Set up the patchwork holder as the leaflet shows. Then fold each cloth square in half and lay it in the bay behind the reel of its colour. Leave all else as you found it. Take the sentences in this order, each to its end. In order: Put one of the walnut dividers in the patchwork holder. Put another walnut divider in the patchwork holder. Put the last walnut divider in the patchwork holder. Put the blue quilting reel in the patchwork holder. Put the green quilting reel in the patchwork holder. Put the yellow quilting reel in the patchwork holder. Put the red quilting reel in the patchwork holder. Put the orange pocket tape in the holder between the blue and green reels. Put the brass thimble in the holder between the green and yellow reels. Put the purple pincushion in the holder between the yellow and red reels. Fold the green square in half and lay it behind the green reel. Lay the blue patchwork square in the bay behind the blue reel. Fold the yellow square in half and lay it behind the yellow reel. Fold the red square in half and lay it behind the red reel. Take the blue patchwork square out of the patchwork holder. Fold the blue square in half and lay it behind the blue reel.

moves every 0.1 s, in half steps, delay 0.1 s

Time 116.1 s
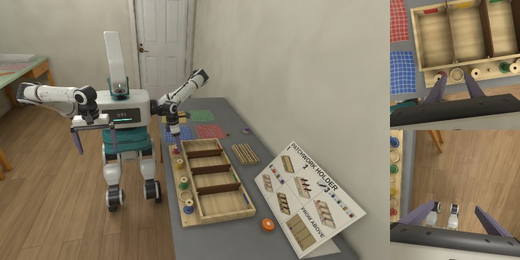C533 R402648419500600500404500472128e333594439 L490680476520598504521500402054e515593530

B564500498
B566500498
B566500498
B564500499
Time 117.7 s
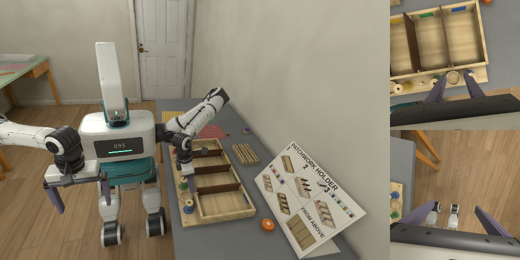C533 R419649354500600500404500474128e349594378 L507681409520598504520500402054e533593467

hold
L520500495500506500503
L544498491501512502505
L564498487501518502500
L574496484499522503505
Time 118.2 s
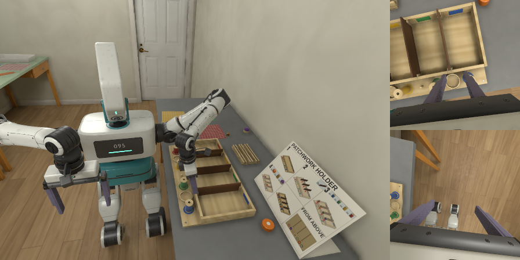C533 R419649354500600500404500474128e349594377 L514680408519598503514500401059e537598470

L581496481499524503500
L588496480501526502503
L588496480501526502500
L588496480501526502504
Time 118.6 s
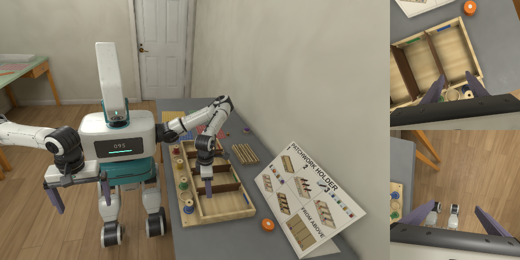C533 R419648354500600500404500474128e349594377 L529680404517599500497500400066e542606475

L588496482501526502500
L588496480501526502504
L587498479500526500500
L588498476500524500500
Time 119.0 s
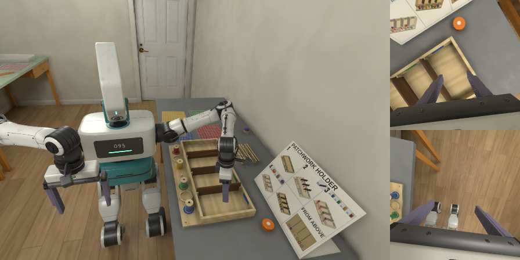C533 R419648354500600500404500474128e349594377 L551679399514599497475500403074e546614476

L585500471501522502500
L583504465501520502500
L580506460500520500500
L579506456498518501500
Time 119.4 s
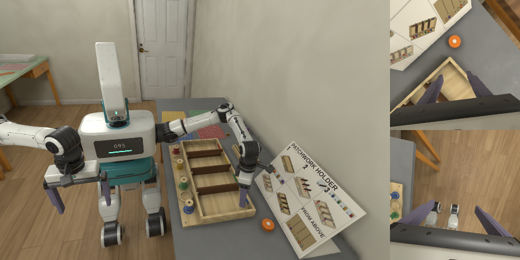C533 R419648354500600500404500474128e349594377 L568679393511599496461501408074e546613470

L579506456498518501500
L576508455500518500500
L567518459500516500500
L556530464499514498500
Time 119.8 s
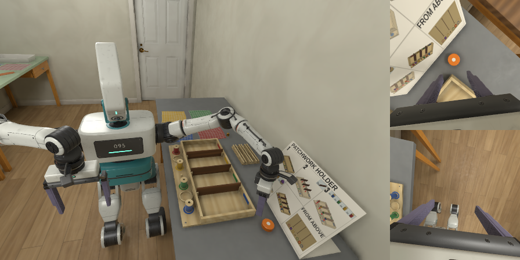C533 R419648354500600500404500474128e349594377 L585681384509600495449500414074e545613455

L538542477499510498500
L517550488
L504546494
L501536497
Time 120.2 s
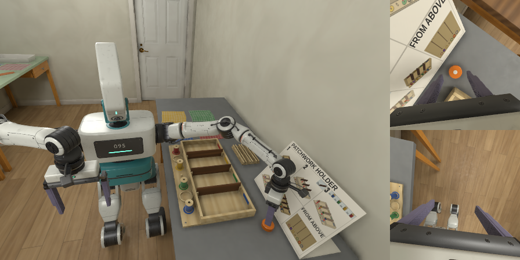C533 R419648354500600500404500474128e349594377 L593691379508600495443500418074e545620444

L499518498
L500506500
hold
hold
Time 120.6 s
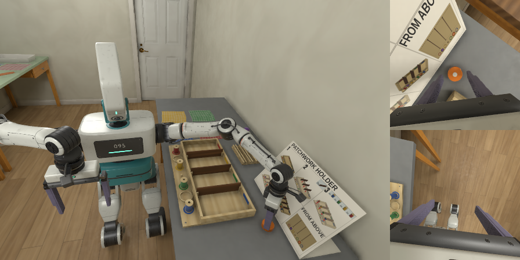C533 R419649354500600500404500474128e349594377 L594694379509599494443500418074e545620444

hold
hold
L498500501
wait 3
L500506500
L500512500
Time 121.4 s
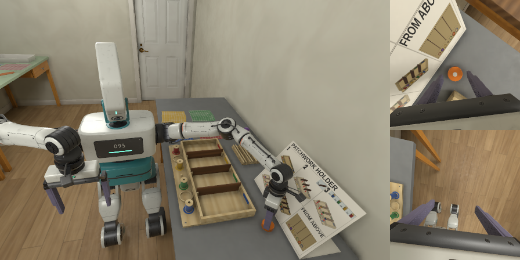C533 R419649354500600500404500474128e349594377 L593695379509599494443500418074e545620445

L500518500
L500522500
L502526499
L502524499
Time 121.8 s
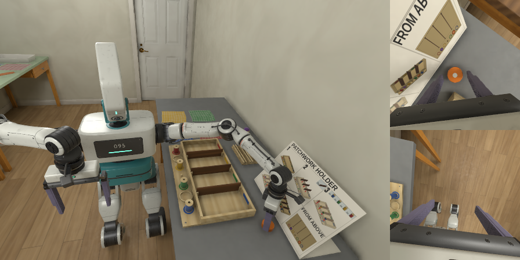C533 R419649354500600500404500474128e349594377 L593699379509599494443500418074e546622444

L500518500
L500510500
hold
hold
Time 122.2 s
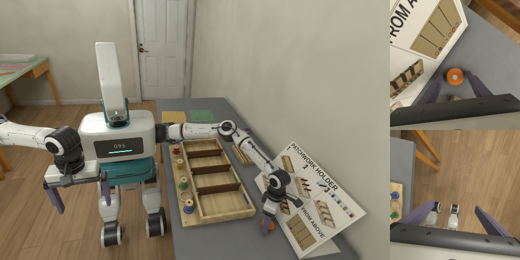C533 R419649354500600500404500474128e349594377 L594702379509599494443500418074e546623444

L500500500
hold
L500500500500500500494
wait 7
L500500500500500500494
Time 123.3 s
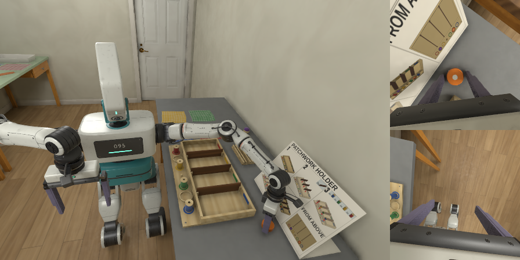C533 R419649354500600500404500474128e349594377 L594702379509599494443500418068e546623444

hold
L500500500500500500494
hold
L500500500500500500494
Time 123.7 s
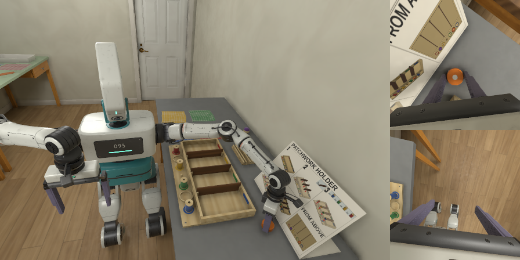C533 R419649354500600500404500474128e349594377 L594702379509599494443500418056e546623444

hold
L500500500500500500494
hold
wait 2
L500478500500500500494
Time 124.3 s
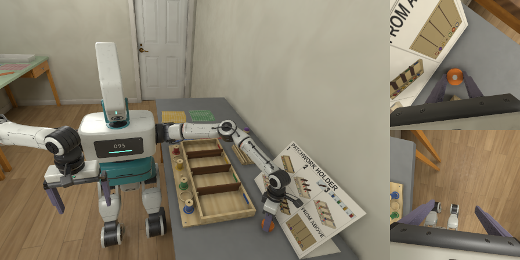C533 R419649354500600500404500474128e349594377 L594702379509599494443500418049e546623444

L500454500
L500432500
L498424501
L491422504500498500500
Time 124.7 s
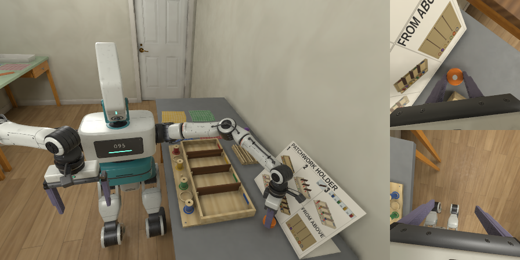C533 R419649354500600500404500474128e349594377 L594694379509599494443500418049e545620445

L480432509500494500500
L457456521500488500500
L436480533501482502500
L424494541501478502500
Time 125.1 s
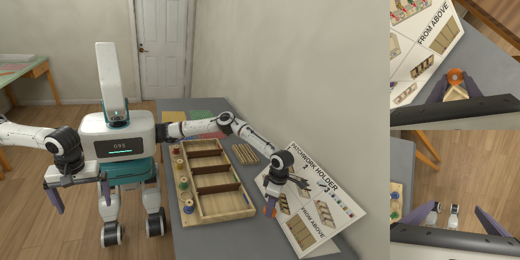C533 R419649353500600500404500474128e349594377 L589679381509599494447500415049e544614450

L418500541501476502500
L416502542501474502500
L416502542501474502500
L416502542503476501500
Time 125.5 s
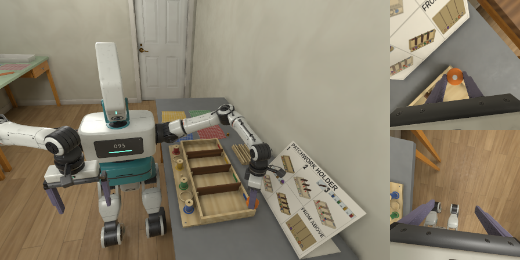C533 R419649354500600500404500474128e349594377 L569679392510599496465499406049e546613470

L416500542503476501500
L417500544501476502500
L416502542501476502500
L413502537502476504500
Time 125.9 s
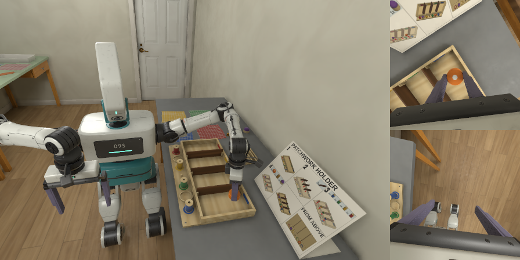C533 R419649354500600500404500474128e349594377 L551679401512599497483499402049e546616479

L412502528502476504500
L411502520501478502500
L406502516501480502500
L405502514502480504500
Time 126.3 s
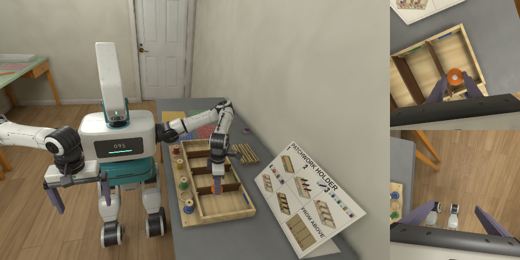C533 R419649354500600500404500474128e349594377 L534679406511599499498499400049e545613480

L406502511502480504500
L408502510499482503500
L411506511499482503500
L425522509499484503500
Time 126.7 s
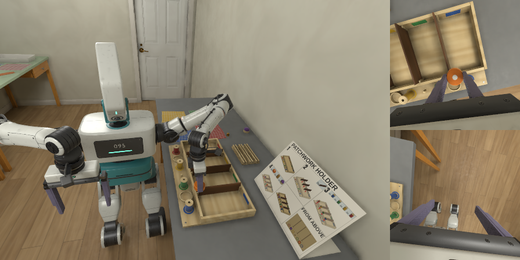C533 R419649354500600500404500474128e349594377 L511679410511599501514499401049e538599474

L445540505501488502500
L470556500
L487562499
L496552500499500503500
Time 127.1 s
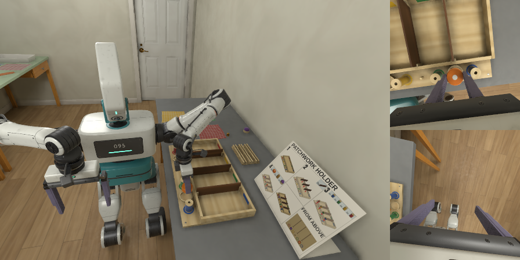C533 R419649354500600500404500474128e349594377 L502687411511599503521500402049e535595468

L500536500
L500518500
L500506500
hold
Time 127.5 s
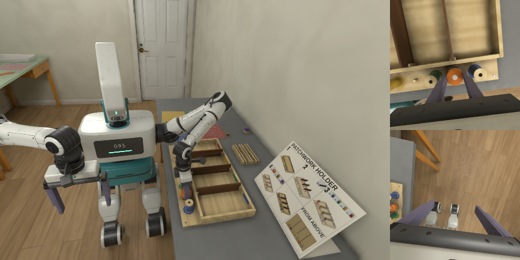C533 R419649354500600500404500474128e349594377 L501696412510599502522500402049e536596464

hold
L502502499
L501504497
L499506498
L500508500e506508495
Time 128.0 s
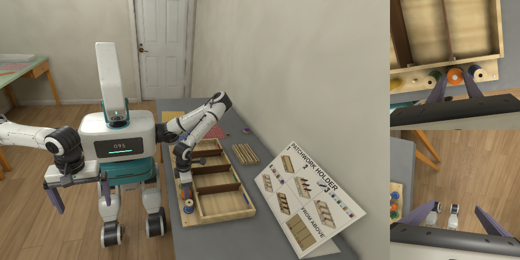C533 R419649354500600500404500474128e349594377 L501696411510599502521500402049e536597464

L501512502e506508495
L500512500
L500510500
L500508500
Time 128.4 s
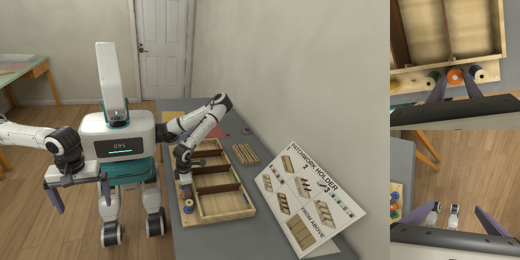C533 R419649354500600500404500474128e349594377 L501699411510599502521500402049e536597462

hold
L500504500
hold
hold
L500502500
L500502500500500500513
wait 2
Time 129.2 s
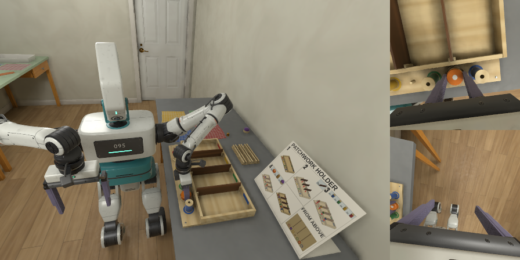C533 R419649354500600500404500474128e349594377 L501699411510599502521500402049e537598462

hold
hold
hold
L499488503
L499472503
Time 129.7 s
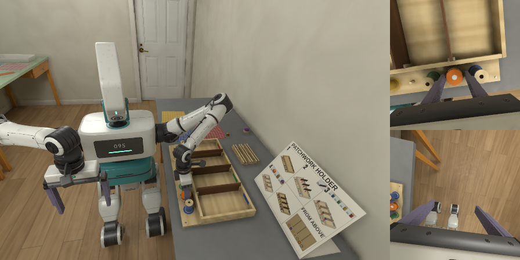C533 R419649353500600500404500474128e349594377 L501699411510599502521500402062e536597462

L500456500
L500446500
L500442500
L500444500
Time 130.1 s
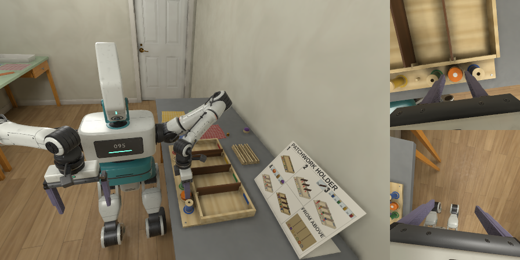C533 R419648354500600500404500474128e349594377 L501690411510599502521500402062e536596467

L500458500
L500474500
hold
L500498500
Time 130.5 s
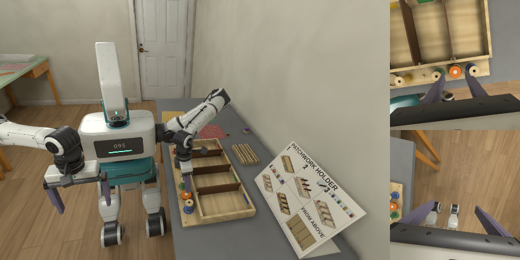C533 R419649354500600500404500474128e349594377 L501681411510599502521500402062e534595471

hold
hold
B497500500
B490500500
B480500500
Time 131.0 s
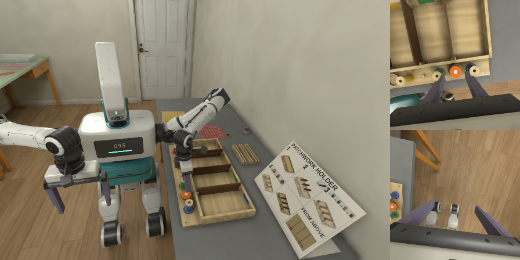C533 R419649354500600500404500474128e349594378 L501681412510599502521500402062e534595471

B469500499
B459500499
B451500499
B445500499
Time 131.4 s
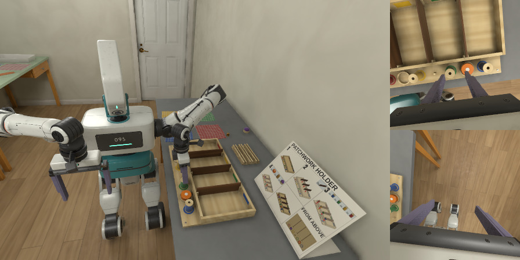C533 R415649369500600500403500474128e346594390 L497681426510599502521500402062e531595483

B440500499
B436500499
B434500499
B434500499
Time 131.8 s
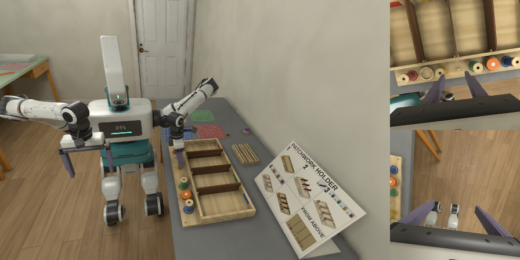C533 R406649399500600500403500474128e336594423 L489681456510599502521500402062e522595515

B436500499
B440500499
B446500499
B452500499
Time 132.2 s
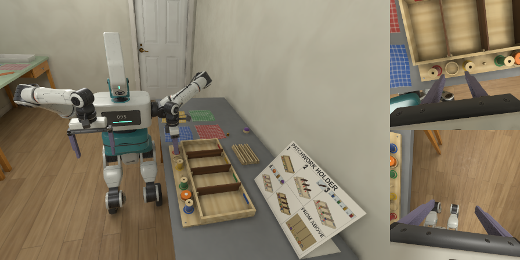C533 R399648425500600500403500475128e329594449 L482681482510599502521500402062e515595541

B460500499
B469500499
L501500497 B479500499
B490500500
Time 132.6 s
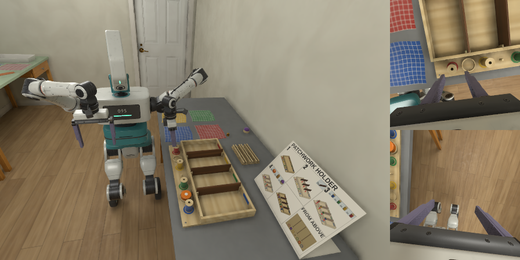C533 R395648438500600500403500475128e326594461 L478681495510599502520500402062e512595552

hold
hold
hold
hold
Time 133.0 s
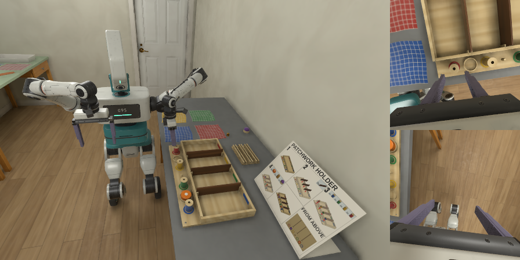C533 R395649439500600500403500475128e325594463 L478681495510599502520500402062e512595555

hold
hold
L518500512
L539498524500500500496
L555498535499500503500
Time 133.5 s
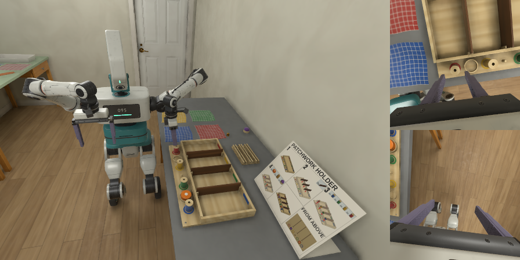C533 R395649439500600500403500475128e325594463 L481681497510599502520500402062e513596556

L562498540499500503494
L556500536
L547500532502498499500e527580536
L544500529e524584524
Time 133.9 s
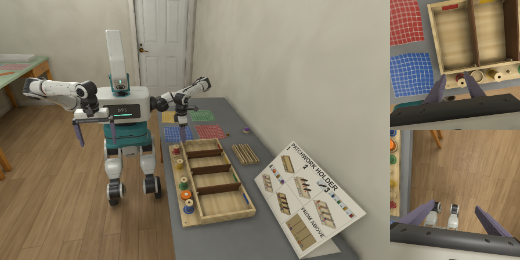C533 R395648439500600500403500475128e325594464 L493680505508600501520499402056e521613570

L543500527502500499496e510560528
L545498528e486508548
L548498533500500500500e465472564
L551500536500498500497
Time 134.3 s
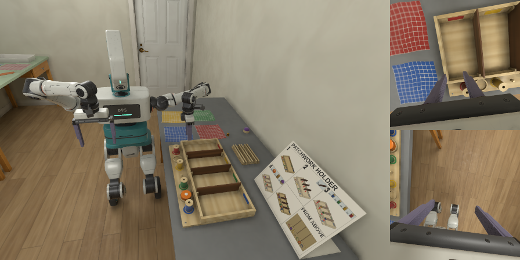C533 R395649439500600500403500475128e325594464 L502680510507600501521500402052e523625578

L560500541501498502500
L571498545501500502497
L576498547
L577498549501500502497
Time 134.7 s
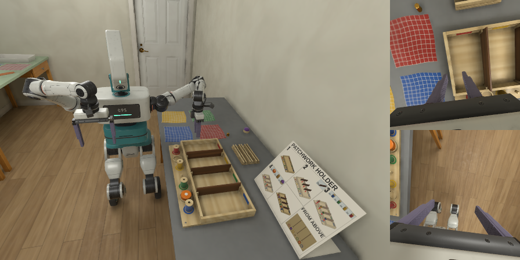C533 R395649439500600500403500475128e325594464 L517680520505600501521500402046e514619592

L577498549
L575500550500500500500
L575504550500500500500
L573506551
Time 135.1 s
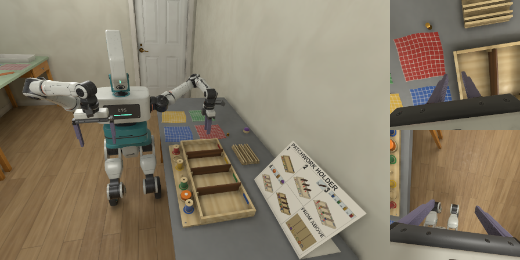C533 R395649439500600500403500475128e325594464 L533680530503600500521500402043e507618600

L574510552501500502500
L574510552
L574512552
L573512551500500500500
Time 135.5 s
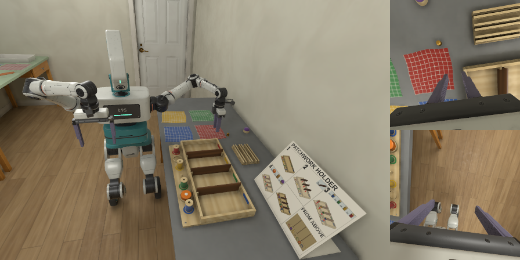C533 R395649439500600500403500475128e325594464 L552682543501600500521500402043e505619603

L573512551
L571512551500500500500
L568518549
L561524543500500500500
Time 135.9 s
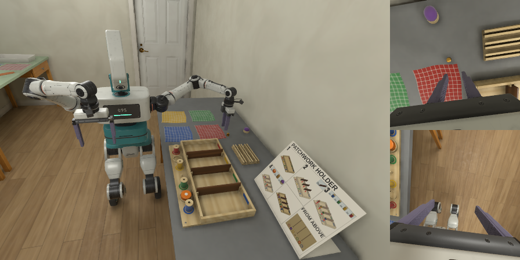C533 R395648439500600500403500475128e325594464 L566685553500600500521500402043e507621601

L542536530
L523544516
L510542507
L503532501
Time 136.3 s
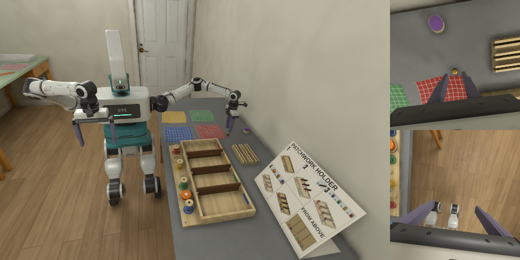C533 R395648439500600500403500475128e325594464 L574693559500600500521500402043e510624599

L499518498
hold
hold
hold
hold
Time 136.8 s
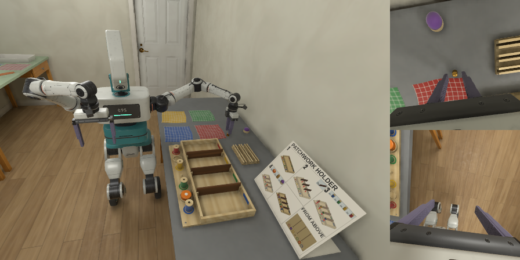C533 R395649439500600500403500475128e325594464 L574696559500600500521500402043e511625599

hold
L502500499
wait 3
L500504500
L500512500
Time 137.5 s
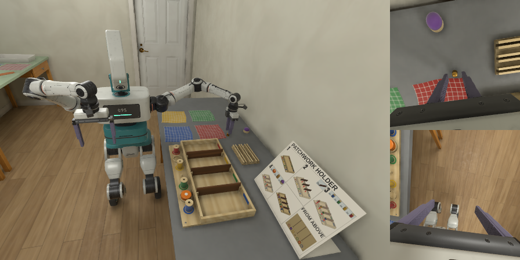C533 R395649439500600500403500475128e325594464 L574696558500600500521500402043e511625599

L500518500
L500520500
L500522500
L500522500
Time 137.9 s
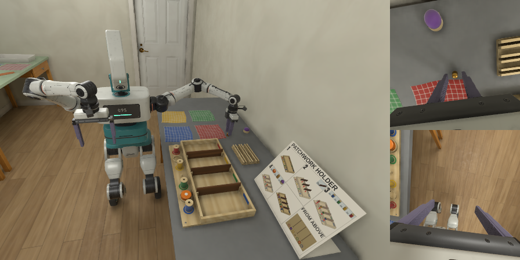C533 R395649439500600500403500475128e325594464 L574700559500600500521500402043e511625599

L500516500
L500510500
hold
hold
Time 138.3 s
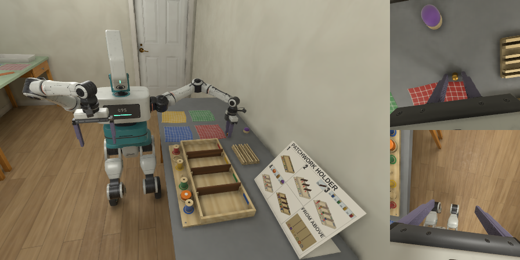C533 R395649439500600500403500475128e325594464 L574704559500600500521500402043e511626599

hold
L500500500500500500496
hold
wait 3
L500500500500500500496
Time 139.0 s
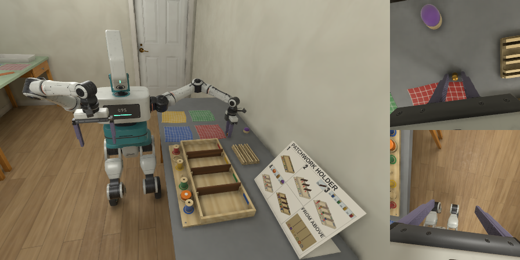C533 R395649439500600500403500475128e325594464 L574704559500600500521500402039e511626599

hold
L500500500500500500496
hold
L500500500500500500496
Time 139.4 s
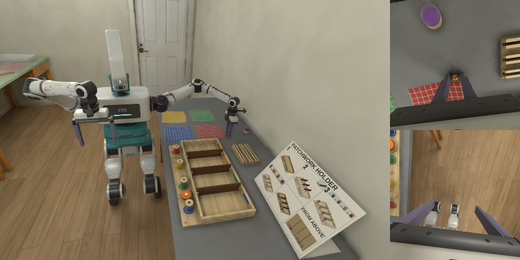C533 R395649439500600500403500475128e325594464 L574704559500600500521500402031e511626599

hold
L500500500500500500496
hold
L500500500500500500496
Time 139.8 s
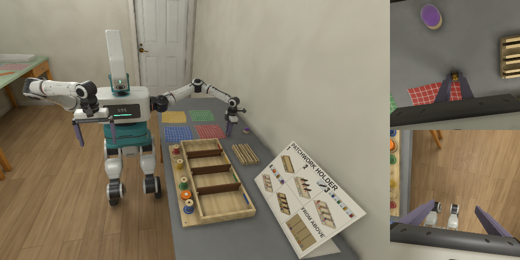C533 R395649439500600500403500475128e325594464 L574704559500600500521500402023e511626599

hold
L500500500500500500496
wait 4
L500478500
L500454500
